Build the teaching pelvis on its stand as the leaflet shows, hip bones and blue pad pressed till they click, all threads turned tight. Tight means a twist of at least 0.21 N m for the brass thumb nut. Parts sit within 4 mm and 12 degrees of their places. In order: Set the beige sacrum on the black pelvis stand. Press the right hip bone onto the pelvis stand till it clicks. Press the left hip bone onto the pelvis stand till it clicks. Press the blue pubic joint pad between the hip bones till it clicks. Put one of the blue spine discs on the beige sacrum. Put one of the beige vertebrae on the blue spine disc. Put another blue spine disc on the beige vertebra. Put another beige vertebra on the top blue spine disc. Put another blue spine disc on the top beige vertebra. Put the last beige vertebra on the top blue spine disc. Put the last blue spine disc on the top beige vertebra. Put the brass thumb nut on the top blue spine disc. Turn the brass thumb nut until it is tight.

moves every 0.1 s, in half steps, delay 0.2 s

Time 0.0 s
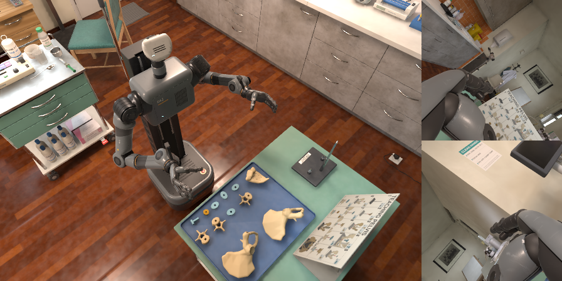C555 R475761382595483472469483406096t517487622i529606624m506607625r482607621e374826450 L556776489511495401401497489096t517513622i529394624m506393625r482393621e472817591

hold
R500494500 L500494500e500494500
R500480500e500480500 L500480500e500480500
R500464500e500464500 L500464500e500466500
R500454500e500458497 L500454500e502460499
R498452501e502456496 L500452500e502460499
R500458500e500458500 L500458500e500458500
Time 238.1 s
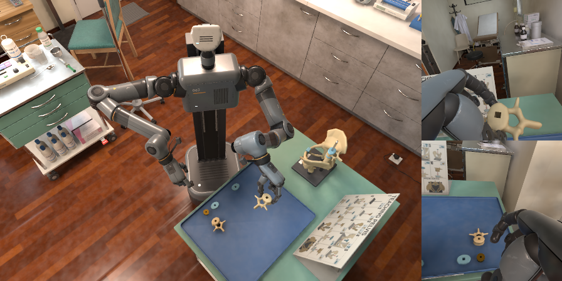C555 R465791400543589517526506404028t517516608i527577609m506543574r487540567e368735472 L548758365489586451411513543020t517479623i526430625m506455563r486457556e575780453

L533502530501476502500e389564504
L537506535501474502500e398548509
L554504549500466503500e407536513
L571502563500458503500e418526514
L579504570500454503500e435516513
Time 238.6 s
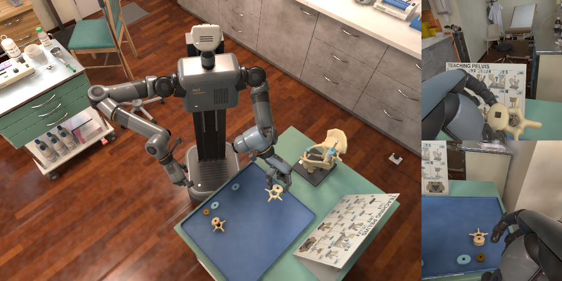C555 R465791400543589517526506404028t517516608i527577609m506543574r487540567e368735472 L559757374498586448402509519020t517479623i526430625m506455563r486457556e551792455

L579502570500452503500e451508510
L578502568500452503500e465502505
L578502568500452503500e477498501
L581504568499452506500e487496497
L581506568499454506500e496496495
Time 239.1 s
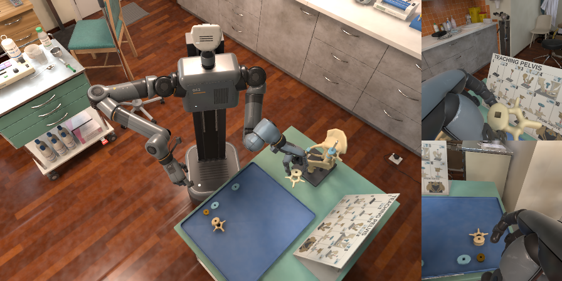C555 R465791400543589517526506404028t517516608i527577609m506543574r487540567e368735472 L581758393515585450403504477020t517479623i526430625m506455563r486457556e539794457

L579508567500454503500e502496496
L579510567500454503500e509496495
L581512565500454503500e516494494
L582512567500452503500e522494492
L582512567500452503500e528490490
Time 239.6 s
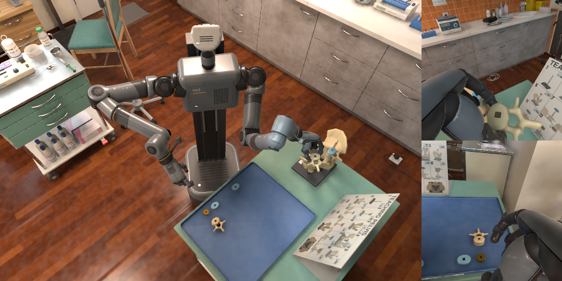C555 R465791400543589517526506404028t517516608i527577609m506543574r487540567e368735472 L602760411530586459421498439020t517479623i526430625m506455563r486457556e540793456

L578512565499454506500e532488489
L577512564499456506500e524482485
L573510562500460503500e513476481
L556508545500468503500e514480486
L537506532500478500500t501488498e520490493
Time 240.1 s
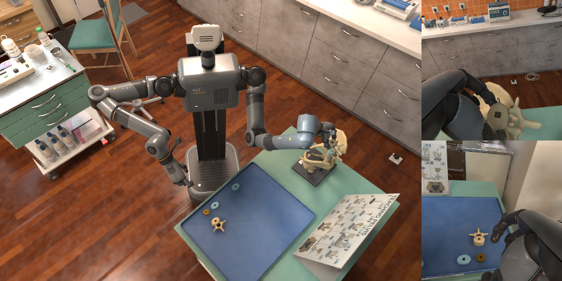C555 R466791400543589517526506404028t517516608i527577609m506543574r487540567e368735472 L624764430539588473454494412020t517479623i526430625m506455563r486457556e546788452

L520502517500488500500
hold
hold
hold
hold
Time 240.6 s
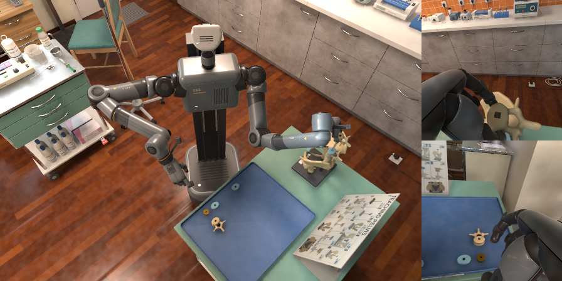C555 R466791400543589517526506404028t517516608i527577609m506543574r487540567e368735472 L631765436541589479467493406020t516479623i526430625m506455563r486457556e549787451

L503502500497496500500
L504506502494492499500e491492495
L504508502494490499500
L503510500494492499500
L501516502497494500500t504488498
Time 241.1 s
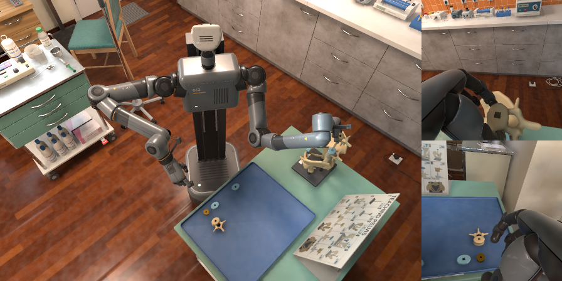C555 R466791400543589517526506404028t517516608i527577609m506543574r487540567e368735472 L632766436542588478469491405020t516479623i526430625m506455563r486457556e549786450

L501522502
L501526502
L500526500e502520514
L500526500e506522516
L500528500e504522517
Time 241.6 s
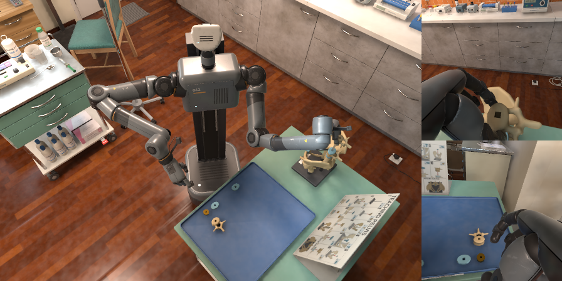C555 R466791400543589517526506404028t517516608i527577609m506543574r487540567e368735472 L632771436543587478474489404020t517479623i526430625m506455563r486457556e547789452

L500542500e499528524
L500554500e504538536
L500552500e510536536
L501542502e503526526
L501532502e500516518
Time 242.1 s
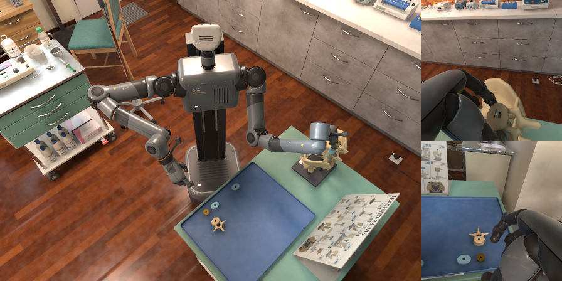C555 R465791400543589517526506404028t517516608i527577609m506543574r487540567e368735472 L632782436544587478474489404020t517479623i526430625m506455563r486457556e548798460

L500524500e503514516
L500512500
hold
hold
hold
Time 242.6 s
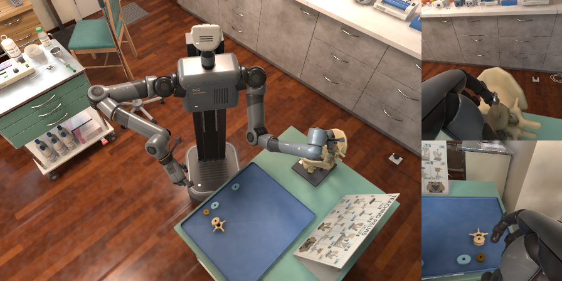C555 R465791400543589517526506404028t517516608i527577609m506543574r487540567e368735472 L632789436543587478474489404020t517479623i526430625m506455563r486457556e549801463

Lt502489498i499510498
Lt501498501i500499502m500500502r500500501
Lt500514502i501486502m500501505r500501503
Lt500528500i503470500m500502508r500502506
Lt500530498i503469497m500500506r500502507
Lm500500506r500502507
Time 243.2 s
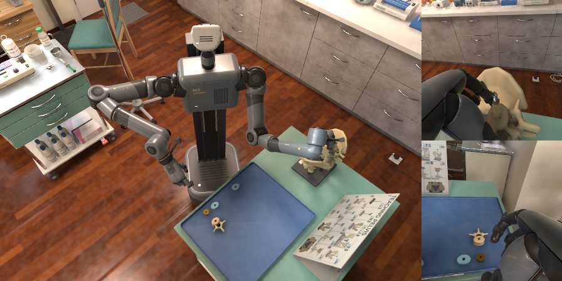C555 R465791400543589517526506404028t517516608i527577609m506543574r487540567e368735472 L632789436543587478474489404039t517491626i527415627m506456568r487459559e549801463

Lt500511497m500500505r500500505
L500500500
Li500499500
Lt500501500
L498486501500502500500t500488502i499510502
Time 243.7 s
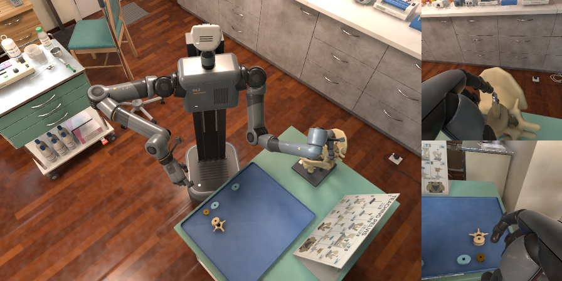C555 R465791400543589517526506404028t517516608i527577609m506543574r487540567e368735472 L632789436543587478474489404071t517513622i529395624m506457575r487460567e549801463

L496460501500504500500t500483501i499512502e500482482
L480454504500514500500t500488501i499511500e496492493
L455474509500532500500t500492500i499510495e489522525
L439492512502546499500t500497501i499510491e479542549
L435498513502550499500i499510489e472540554
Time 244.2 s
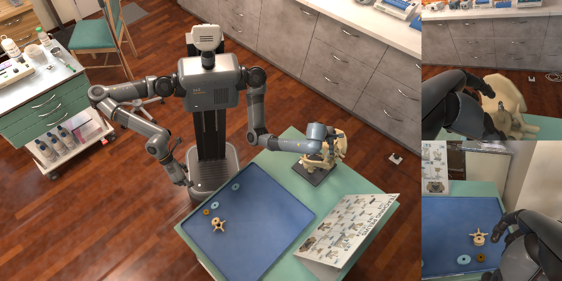C555 R466791400543589517526506404028t517516608i527577609m506543574r487540567e368735472 L627782436540587473462489408049t517499625i528410624m506457575r487459567e548801464

L435500513501550502500t500500496i500504493e473534552
L435502510501550502500t500494491i500503494e474530550
L437500509503548500500t500490487i500501498e474526550
L435500510503548500500t500488496i499506498m500500499r500500499e477522550
L433504501503548500500t500503501i500500499m500499500r500501500e479520549
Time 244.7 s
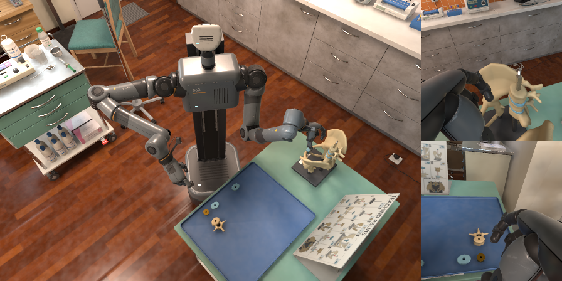C555 R466791400543589517526506404028t517516608i527577609m506543574r487540567e368735472 L609781439525587459424491435035t517490617i527420612m506457575r487459567e540810478

L430506488504548499500t500500496e486520548
L427508478506548495500t501495497i500504499m500500499r500500499e493518548
L426512471508548494500t500501497i500499500m500501500r500499500e502516546
L425512466509548495500t500499500i500502500e509512539
L424512465509548495500t499502497i500497500m500500501r500500501e515510534
